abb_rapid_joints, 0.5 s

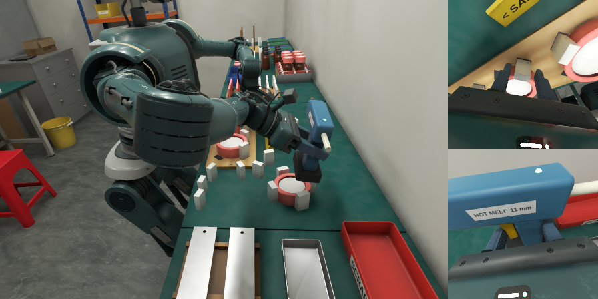R joints 103 56 -121 138 16 -74 -77, 476 -203 177, 87 -1 -49, -1 -100 0, 58. L joints 72 49 -88 132 -101 96 -142, 292 176 66, -11 11 -99, -70 -71 0, 46. Torso joints 371. Base. Camera 330 -745 513, -12 84 -52, 99 9 -8
T_ROB_R: MoveAbsJ [103.3,56.3,-121.0,138.1,16.4,-74.4,-77.3], vmax, fine, tool0;
T_ROB_R: g_MoveTo 57.7;
T_ROB_L: MoveAbsJ [72.4,48.7,-88.1,131.7,-100.5,96.2,-141.5], vmax, fine, tool0;
T_ROB_L: g_MoveTo 45.5;
Set_torso [371.4];
Set_base [0.0,0.0,0.0];

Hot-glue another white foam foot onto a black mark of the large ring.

T_ROB_R: MoveAbsJ [103.4,56.3,-120.9,138.2,16.5,-74.4,-77.4], vmax, fine, tool0;
T_ROB_R: g_MoveTo 55.2;
T_ROB_L: MoveAbsJ [77.1,47.3,-83.5,132.2,-92.6,100.3,-139.9], vmax, fine, tool0;
Set_base [0.1,0.0,0.0];
